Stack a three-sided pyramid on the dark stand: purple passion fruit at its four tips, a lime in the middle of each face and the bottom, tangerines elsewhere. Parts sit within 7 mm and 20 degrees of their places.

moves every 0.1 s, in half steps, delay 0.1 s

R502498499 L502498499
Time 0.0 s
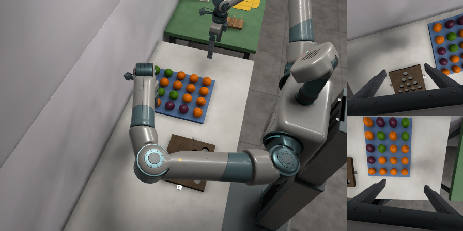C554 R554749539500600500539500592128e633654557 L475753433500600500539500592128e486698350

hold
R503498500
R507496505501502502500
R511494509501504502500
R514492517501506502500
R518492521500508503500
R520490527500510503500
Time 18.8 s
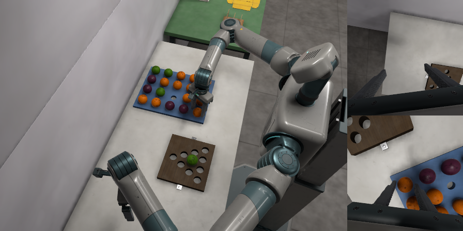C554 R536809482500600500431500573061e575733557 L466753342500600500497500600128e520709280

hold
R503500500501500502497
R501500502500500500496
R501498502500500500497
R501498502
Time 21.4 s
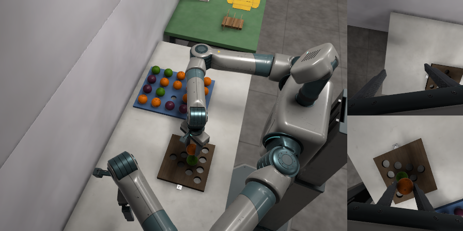C554 R524793412500600501431500573053e533725496 L466753341500600500497500600128e520709281

R490564432
R496552467
hold
hold
hold
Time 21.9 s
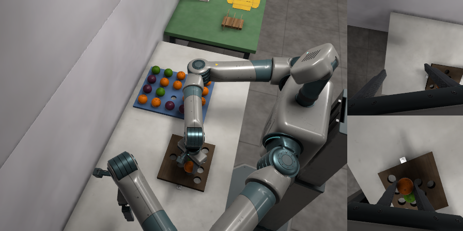C554 R522803397500600500431500573053e532732482 L466753342500600500497500600128e520709281

hold
R503522500e500508494
R504542502500500503500
R504550502
R504540502
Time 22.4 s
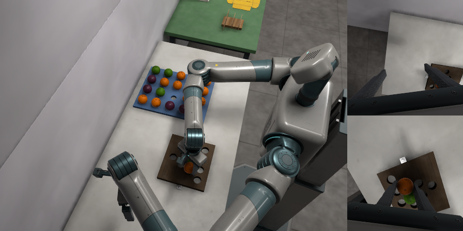C554 R522806397500600500431500573053e532733482 L466753341500600500497500600128e520709281

R503522500
hold
hold
hold
R503500500500500500514
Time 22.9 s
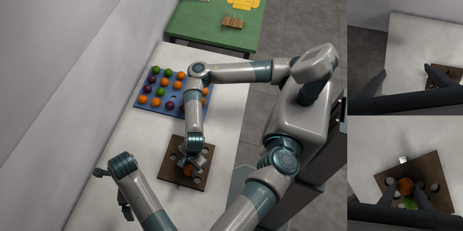C554 R522811397499600500431499573053e532736482 L466753342500600500497500600128e520709281

hold
hold
hold
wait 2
R504470507
R504442517
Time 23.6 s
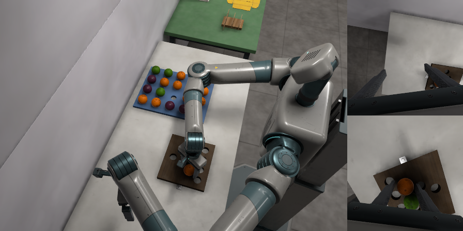C554 R522811397499600500431499573067e532736481 L466753342500600500497500600128e520709281

R509418542500508500500
R515412571500516500500
R521424600500526500500
R524442618499534498500
R525462630500540497500
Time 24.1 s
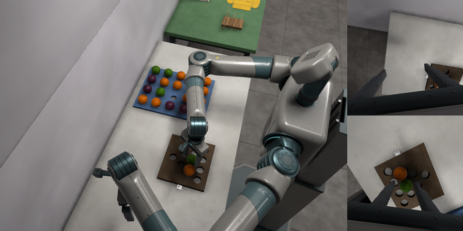C554 R524798406499600500436499577067e533729491 L466753341500600500497500600128e520709281

R527474634500542497500e540484626
R526484637502542499500e547484625
R528490639502542499500 Le500498500
R528496639502542499500
R529498637502542499500
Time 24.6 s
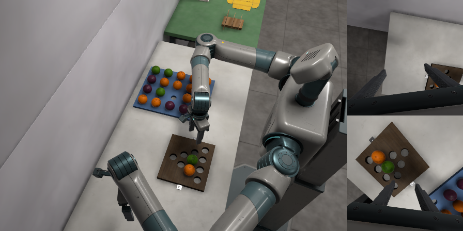C554 R529792436499600500463500593067e541725517 L466753341500600500497500600128e520709281

R528502636502540499500
R528504636502540499500
R526508637500540500500
R528510636500542500500
R529510637500542500500
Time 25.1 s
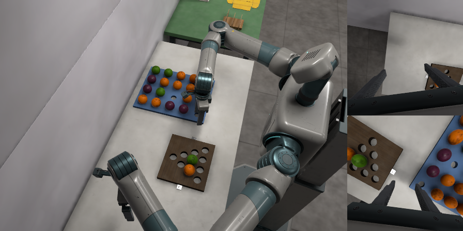C554 R534793464499600500492500600067e558726542 L466753342500600500497500600128e520709280

R528512636500542497500
R528514636500542497500
R527518632502540499500
R524524618502532499500
R520526595501522502500
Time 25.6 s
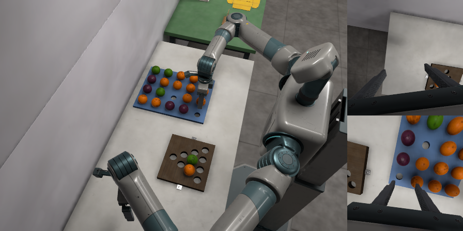C554 R539796491500600500521500598067e582727562 L466753342500600500497500600128e520709280

R513520562
hold
R503502510502502499500
R501500502
hold
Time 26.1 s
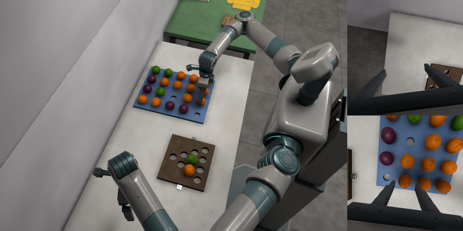C554 R541800501500600500528500596067e593729568 L466753342500600500497500600128e520709280

hold
R503532500e499514498
R503564497500500503497e498528494
R503576497e500538494
R502562499500500503497
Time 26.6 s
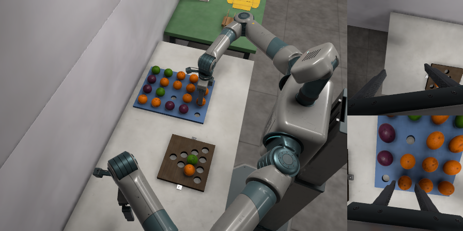C554 R541804501501600500528500596064e593730568 L466753342500600500497500600128e520709280

R503536500
hold
R503504500500500500500
R503500500500500500497
hold
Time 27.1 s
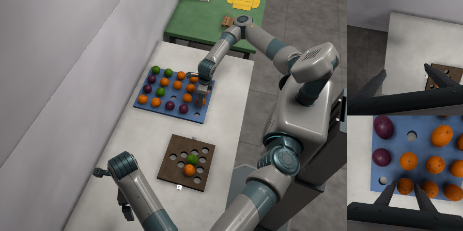C554 R541812501500600500528500596058e593735567 L466753342500600500497500600128e520709280

R501498502500500500497
hold
R501498502500500500497
hold
hold
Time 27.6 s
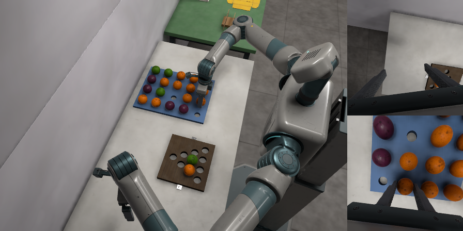C554 R541812501500600500528500596053e593735567 L466753342500600500497500600128e520709280

R503498500
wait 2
R501474486
R500452466
R497438432
R496440399
R497450375
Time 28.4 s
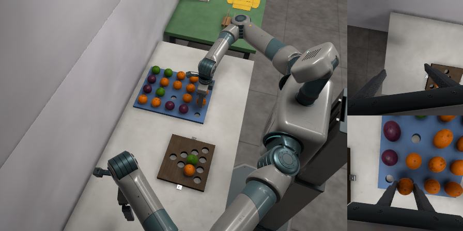C554 R541805494500600500528500596053e589733566 L466753342500600500497500600128e520709280

R495458363e380490423
R495468360e380492413
R495474358
R495478358
R495480358
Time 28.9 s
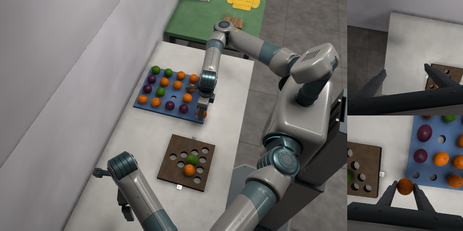C554 R539798467500600501528499596053e566731550 L466753342500600500497500600128e520709280

R495484358
R495486358
R495490358
R495492358
R495496358
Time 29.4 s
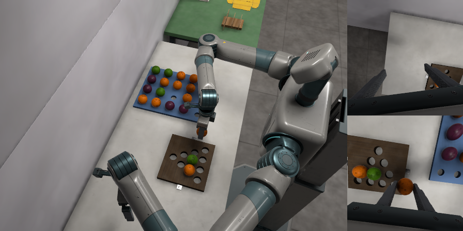C554 R538795438500600501528499596053e545731524 L466753342500600500497500600128e520709280

R495500358
R495508358
R497520362
R499536386
R499548418
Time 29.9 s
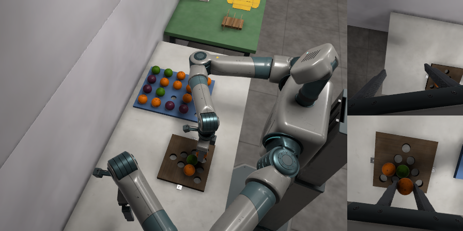C554 R536797409501600501528499596053e534733495 L466753341500600500497500600128e520709281

R501538455
R502522480
R502506496
hold
R503498500498500501500
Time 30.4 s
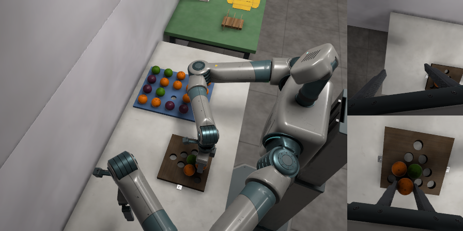C554 R536803400500600501528499596053e533737485 L466753342500600500497500600128e520709281

hold
R501510502
R500532500
R500546500
R501544502499502498500
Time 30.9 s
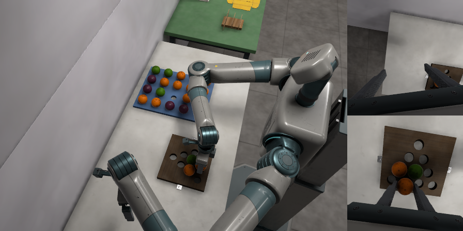C554 R536806400500600500528500596053e533738485 L466753342500600500497500600128e520709281

R501530502
hold
R501504502498500501500
Re500496500
R501498502
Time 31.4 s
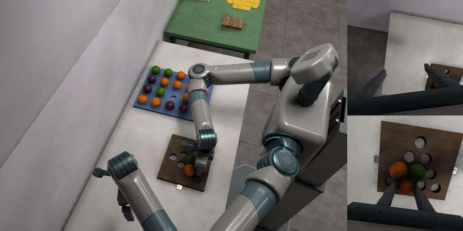C554 R536811400500600499529501596053e534743485 L466753342500600500497500600128e520709281

hold
hold
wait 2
R503498500500500500514
hold
hold
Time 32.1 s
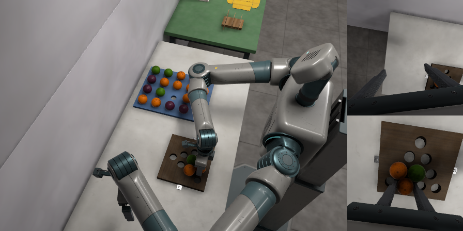C554 R535811400500600499529501596062e534742486 L466753342500600500497500600128e520709281

hold
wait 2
R502470506
R500440513
R497410537501500502500
R496402564
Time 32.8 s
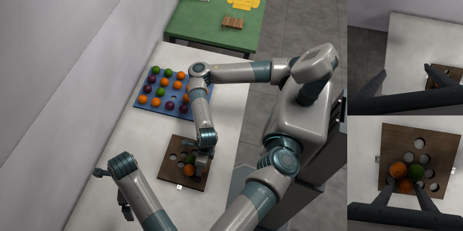C554 R535808401500600499529501596067e534740486 L466753342500600500497500600128e520709281

R490412594
R488430617
R487452631
R487470637
R486484639
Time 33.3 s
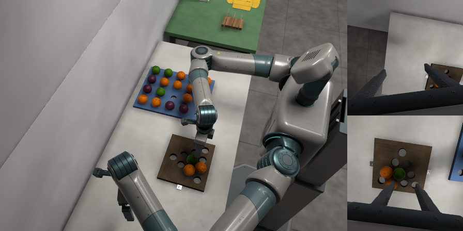C554 R533792419499600499529501596067e536730504 L466753342500600500497500600128e520709281

R486492642
R485498643e568490625
R485502643e575492620
R485506643e579492613
R486510642
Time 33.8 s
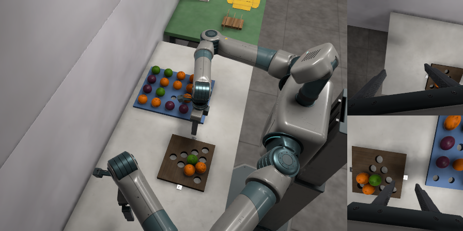C554 R529790447499600499529501596067e549728530 L466753342500600500497500600128e520709280

R486514642
R486516642
R486518642
R485518641503500500500
R485520641
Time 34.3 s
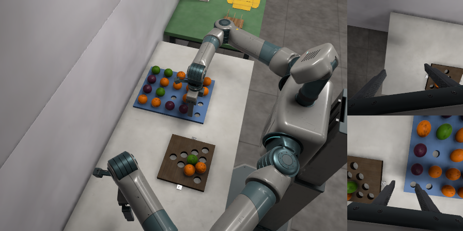C554 R526793476500600499529501596067e567728551 L466753342500600500497500600128e520709280

R485524638
R488528622
R491530599
R496522564
R499512533
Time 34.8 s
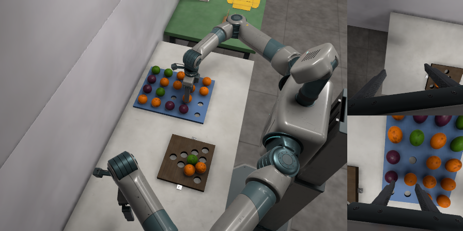C554 R523798502500600500529500596067e583730563 L466753342500600500497500600128e520709280

hold
hold
hold
hold
R502532499500498500500e497512497
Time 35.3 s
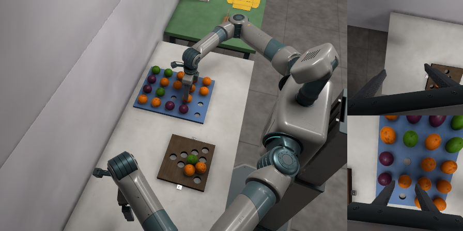C554 R522800506500600500529500596067e585730564 L466753342500600500497500600128e520709280

R502562499500498500497e499526496
R502574499
R500562500500500500497
R501534502
R503516500
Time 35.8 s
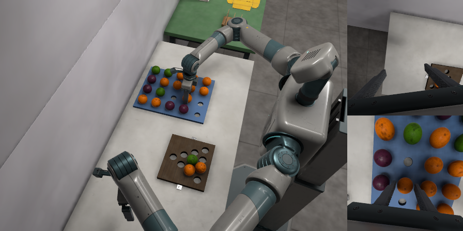C554 R522810506500600501528499596061e585735563 L466753342500600500497500600128e520709280

hold
R503500500498500501497
R503498500498500501496
R503498500500500500497
hold
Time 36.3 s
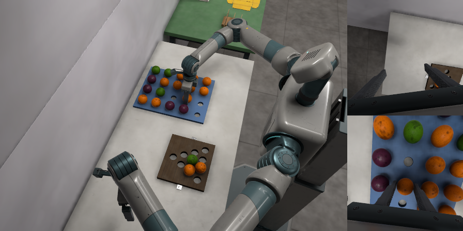C554 R522812506500600500528500596055e585736563 L466753342500600500497500600128e520709280

R503498500500500500497
hold
hold
hold
R502468496500500500497
R501438489500500500496
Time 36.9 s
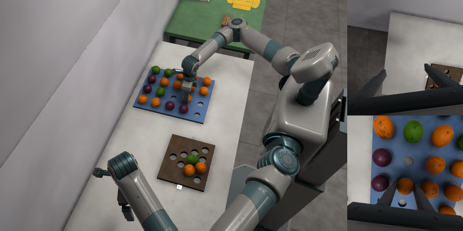C554 R522812506500600500528500596053e585736563 L466753342500600500497500600128e520709280

R498408463500500500508
R496398436
R493410401500500500500
R491432380e411468441
R489458363e400482424
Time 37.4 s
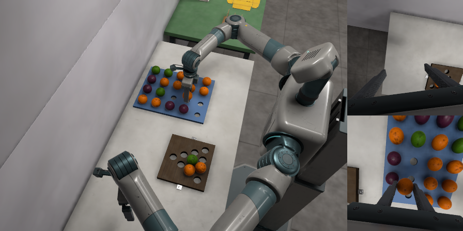C554 R521796497500600500528500596052e579729560 L466753342500600500497500600128e520709280

R489478356e399488417
R489490353
R489500353
R489506353
R489512353
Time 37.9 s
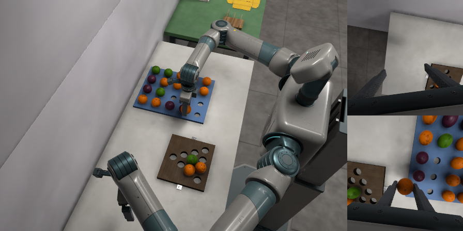C554 R518791468500600501528499596052e558726543 L466753342500600500497500600128e520709280

R489516353
R490520354
R490522354
R490524354
R490526354
